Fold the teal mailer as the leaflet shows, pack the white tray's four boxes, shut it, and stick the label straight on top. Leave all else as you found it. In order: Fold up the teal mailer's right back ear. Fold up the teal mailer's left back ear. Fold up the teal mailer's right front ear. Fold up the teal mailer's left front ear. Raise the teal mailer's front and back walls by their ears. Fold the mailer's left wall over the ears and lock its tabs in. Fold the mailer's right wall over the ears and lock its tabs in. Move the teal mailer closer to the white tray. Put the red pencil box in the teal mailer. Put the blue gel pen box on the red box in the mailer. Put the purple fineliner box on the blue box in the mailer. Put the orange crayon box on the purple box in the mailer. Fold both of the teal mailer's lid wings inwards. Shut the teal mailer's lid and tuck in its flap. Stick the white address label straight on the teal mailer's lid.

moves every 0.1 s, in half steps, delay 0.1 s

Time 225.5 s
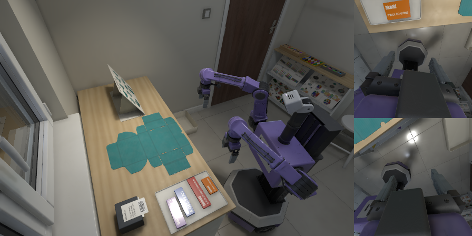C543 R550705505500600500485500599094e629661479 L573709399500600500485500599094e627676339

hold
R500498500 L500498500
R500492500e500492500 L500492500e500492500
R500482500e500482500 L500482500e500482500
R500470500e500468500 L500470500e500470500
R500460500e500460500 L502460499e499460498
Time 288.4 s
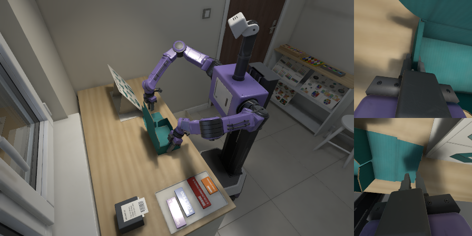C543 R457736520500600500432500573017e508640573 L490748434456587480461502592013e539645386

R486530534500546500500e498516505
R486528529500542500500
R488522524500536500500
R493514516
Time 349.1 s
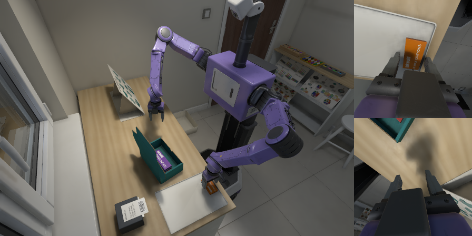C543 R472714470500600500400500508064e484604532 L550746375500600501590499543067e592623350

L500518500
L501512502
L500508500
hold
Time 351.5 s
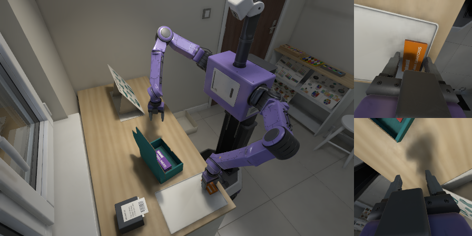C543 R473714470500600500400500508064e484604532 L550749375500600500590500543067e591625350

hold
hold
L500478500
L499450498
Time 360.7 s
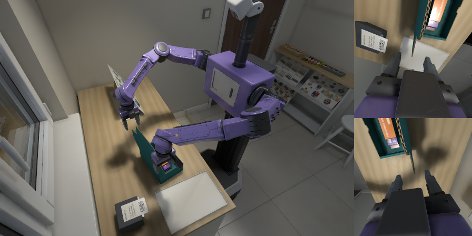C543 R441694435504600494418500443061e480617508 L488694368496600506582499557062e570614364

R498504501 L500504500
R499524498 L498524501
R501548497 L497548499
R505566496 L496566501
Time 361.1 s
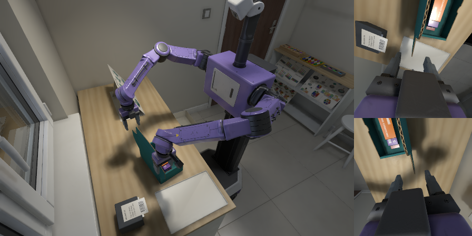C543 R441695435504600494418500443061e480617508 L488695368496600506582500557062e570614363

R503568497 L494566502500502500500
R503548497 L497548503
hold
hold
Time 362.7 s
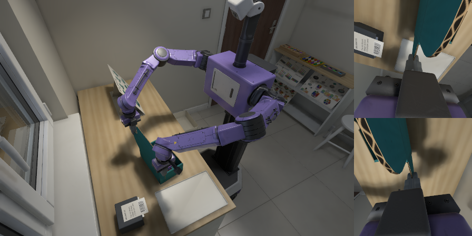C543 R442707434504600494418500443002e479623506 L487706369496600506582500557002e567619364

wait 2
Le505514491
Le512532482
Le517554474
Le520558475
Le517562478
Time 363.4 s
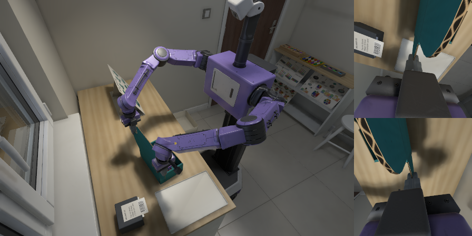C543 R442707434504600494418500443002e479623506 L487706369496600506582500557002e569624362

Le517562482
Re499504503 Le514566486
Re499502503 L499500503e513566490
Le513568495
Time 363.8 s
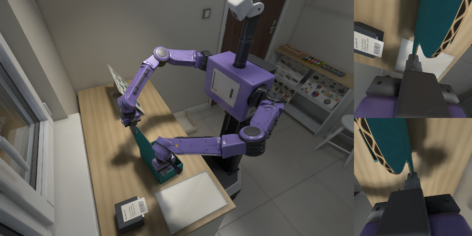C543 R442707434504600494418500443002e479623506 L487706369496600505582500557002e571634358

R502500499e497504503 Le508556499
Re494518511 L501500502
Re489538520
Re487548522
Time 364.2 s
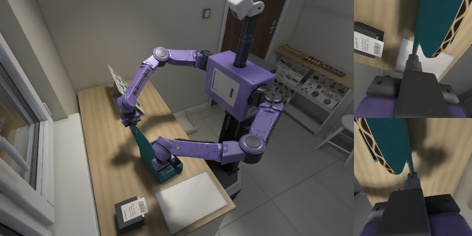C543 R442706434504600494418500443002e479624506 L487706368496600505582500557002e573644358

Re489550520
Re490554519
Re492554518
R505500502500508500500 L503500503501492502500
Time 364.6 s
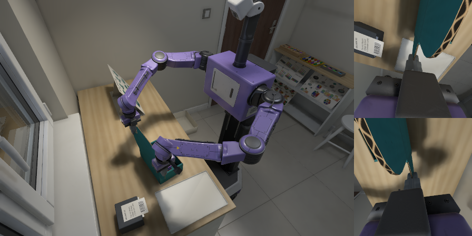C543 R442707434504600495418500443002e477632510 L487706369496600505582500557002e573644358

R509500505500518500500e497518519 L507500508501482502500
R515500509499530498500 L512500513503470501500
R519500510499538498500 L515500516502462499500
R521500509499544498500 L516500517502456499500
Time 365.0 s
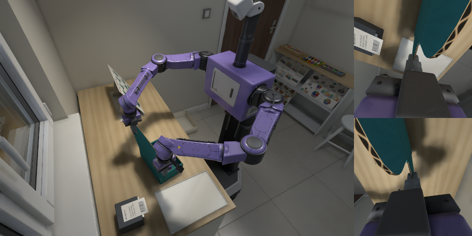C543 R443707435503600494413500450002e476637513 L488706369495600505577501564002e574643357

R522500506499546498500 L514500518502454499500
R522500506499546498500 L514500518502454499500
R521500504499548498500e498490512 L512500519502454499500
R523500504499548498500e499492513 L510500520502454499500
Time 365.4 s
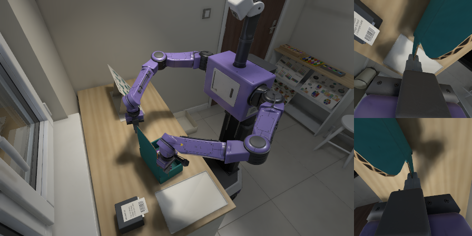C543 R446707437501600493403500475002e476634516 L491706372494600504557500582002e576641355

R522500502499548498500 L508500520502452499500
R522498500499546498500 L506500521502452499500
R521498498499546498500 L506500521502452499500
R523498497499546498500 L505500522502454499500
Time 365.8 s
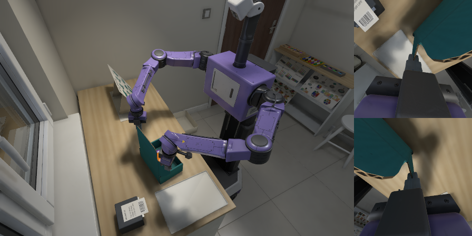C543 R450707437499600493400500503002e476632518 L493707375493600502532500595002e577639355

R522500495499546498500e501486497 L505500522500454500500e496490500
R522498495500546500500e501490497 L502500521500454500500e494496502
R521498494500546500500 L500500522500454500500
R520500492500546500500 L497500520502454499500
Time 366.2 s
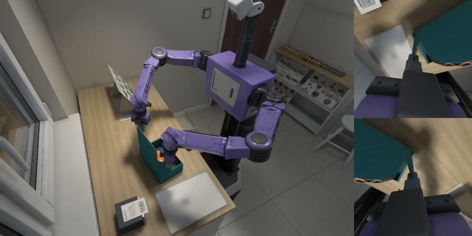C543 R454707436498600493405500531002e476629518 L493706379493600500504500600002e576637355

R518500491499546498500 L497500520502454499500
R517500489499546498500 L496500521502454499500
R517498489499546498500 L496500521500454500500e488494507
R516498487500546500500e504488483 L493500520500454500500e485494510
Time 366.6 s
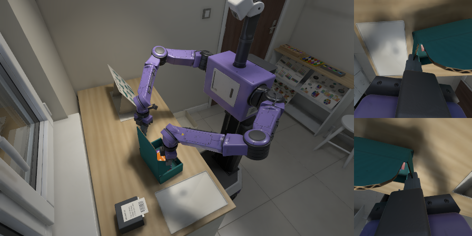C543 R458707434496600494419500559002e477625515 L493706383493600498473500596002e574634357

R516498487500546500500 L492500518500454500500
R516500485500546500500 L490500517500454500500
R514500486500546500500 L490500517500454500500
R516504491494538507500 L496504517497462508500
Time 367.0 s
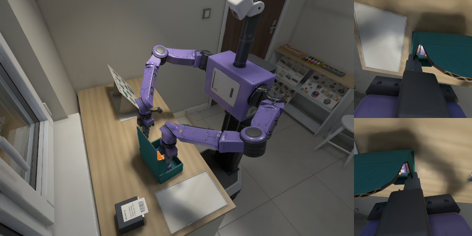C543 R460707432495600496436500577002e478624512 L492706386494600496450500587002e571633358

R520510503487526516500e500484517 L507510519488474518500e510492494
R525518514478514526500e498484538 L521518520481486527500e525498481
R530524520474506532500e498484542 L529524523477494533500
R529528523473502535500e499486535 L531528522474498536500
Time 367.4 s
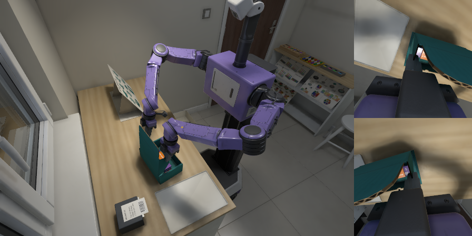C543 R463708431485599491451501587002e478621514 L492708389487599490435499576002e572631358

R529530523474500536500e497496531 L532532520474500536500
R526534522474500536500 L529534518472500537500
R525536520474500536500 L526536517474500536500
R523540519472502537500 L524540516473498539500e496536500
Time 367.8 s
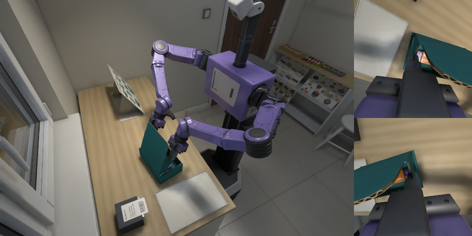C543 R468713435464590476451503587002e478620519 L497713393465590475436497577002e575632356

R521540515472502537500 L523540514473498539500
R518542517476498536500 L522542511473502535500e495564504
R512540514480494536500 L519540505470506532500
R509536516486490536500 L517536504469510525500
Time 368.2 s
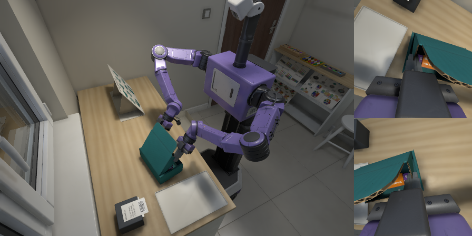C543 R472720437445575463450506586002e476627519 L501720395446575462437494577002e574639356

R506530515489490532500 L515530500471512520500
R503520512496492521500 L511520500479510513500
R500510506498496512500
hold
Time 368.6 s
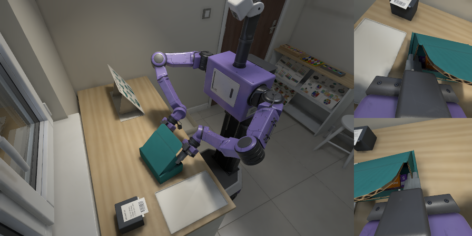C543 R473725440434560454444501583002e476636518 L503725396434560455443500582002e572647358

hold
hold
R500500500500500500516
hold
hold
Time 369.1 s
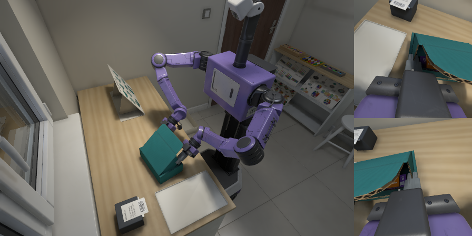C543 R473726440433559454443500582007e476637518 L504725396434559454443500582002e572647358

hold
R506494504
R522478517
R529464534
R504458559 L501500502501500502500
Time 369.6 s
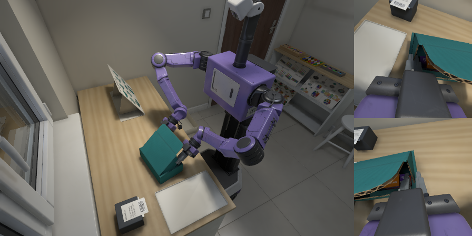C543 R475724441434559454443500582018e476636520 L504726396434559454443501582002e572647358

R466466572503500497500
R436480560508500488500
R427492532515500479500
R433500495523500471500 L500500500
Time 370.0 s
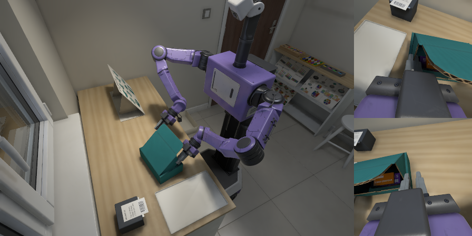C543 R472718451435561454443500582018e476629531 L504726396434559454443500582002e572648358

R445502470527500465500
R453502459528500463500
R456502455527502461500
R457500457528502463500e519446415
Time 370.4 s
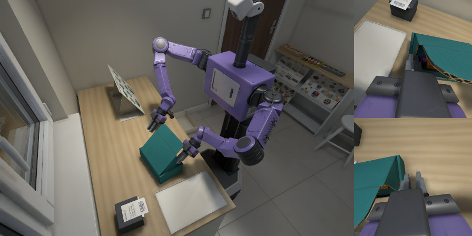C543 R461719449448578464443500582018e478618528 L504726396434559454443500582002e572647358

R454500456528500463500e518466417
R456498455526500464500e508500434
R458500450526500462500e497536445
R473502438527500461500e492566438
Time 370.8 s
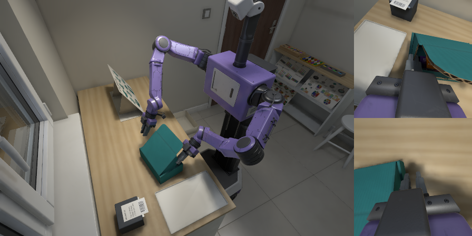C543 R452719442467592478443499582018e481611514 L504726396434559454443500582002e572647358

R490506422526500462500
R519510402521498468500
R541514387516500476500
R555516381512500482500
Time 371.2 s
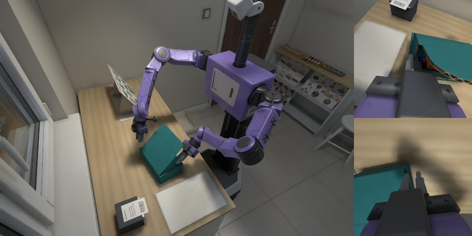C543 R449720429489599493443500582018e481623501 L504726396434559454443500582002e572647358

R555520390510500487500
R542534416505500491500
R527544448502500495500
R510542477
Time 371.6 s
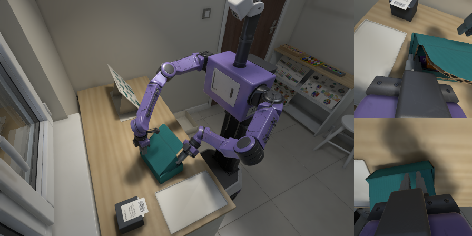C543 R458725409500600500443500582018e492639478 L504726396434559454443500582002e572647358

R501528493
R497518499
R498514501
R497514499
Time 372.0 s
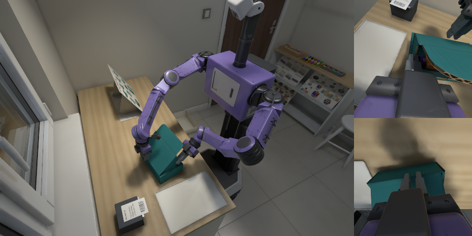C543 R459730407501600500443501582018e494643476 L504726396434559454443500582002e572647358

R498516501
R500516500
R501520502
hold
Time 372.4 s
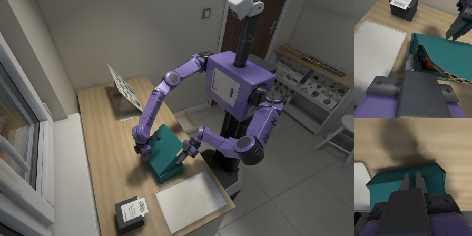C543 R459731407500600500443500582018e494644476 L504726396434559454443500582002e572647358

hold
hold
L500498500501500502516
hold
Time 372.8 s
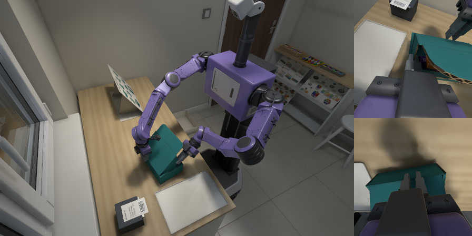C543 R459731406500600500443500582018e495645475 L504726396434559454443500582002e572647358

hold
hold
L503498503
L519482514
L538466513
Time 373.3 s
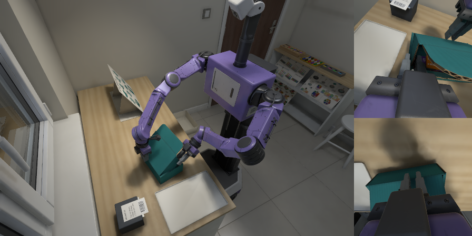C543 R459731406500600500443500582018e495645475 L504725396433559454443500582018e572647358

L554458485
L560460450501500497500
L556452434506500489500
L546440449513498480500
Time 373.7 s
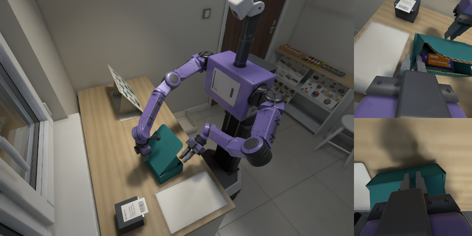C543 R459731406500600499443501582018e495645475 L513719394433559455443500582018e579643354

L534424482520498470500
L523414510525498466500
L517406526526500464500e542428498
L509408539524500464500
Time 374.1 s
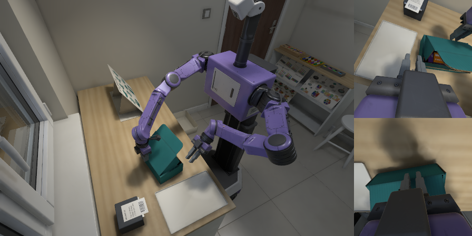C543 R459731406500600499443500582018e495645475 L520707389443572461443500582018e593630348

L489422563518500475500
L464444588508500488500
L440472604497500503500e369452561
L428490611490500513500e355470578
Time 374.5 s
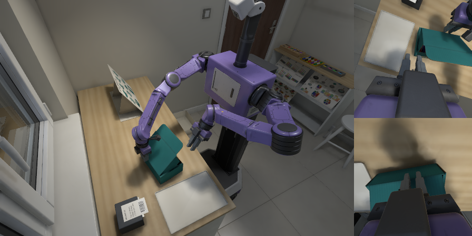C543 R459731406500600500443500582018e495645475 L520693399455584469443499582018e590618351

L424502611486500519500e354486593
L425504603488500518500e372494599
L431512586491502515500e398504591
L441514563496502510500e432510566
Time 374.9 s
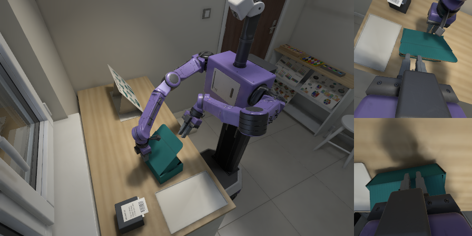C543 R459731406500600500443500582018e495645475 L508692418449578463442501582018e565614367

L461512533
hold
hold
L497502499500500500500
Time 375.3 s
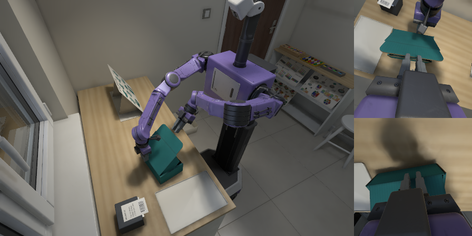C543 R459731406500600499443500582018e495645475 L501693426445574462443500582018e557615376

hold
L497502499
L497504497
L491510493
